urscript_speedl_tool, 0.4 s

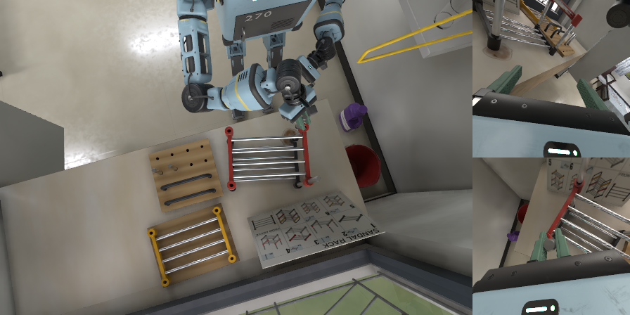R 222 875 258, 40 83 -39, -71 0 -71, 16. L 216 1078 476, -69 24 -68, -71 -37 59, 110. Base. Camera 1190, -1 99 16, 100 1 0

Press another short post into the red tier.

speedl(in_tool([0.014, -0.059, 0.046, 0.00, 0.00, 0.00]), a=5) # right
rq_move(255) # right
speedl(in_tool([0.000, 0.000, 0.000, 0.00, 0.00, 0.00]), a=5) # left
rq_move(0) # left
set_base([0.000, 0.000, 0.000])
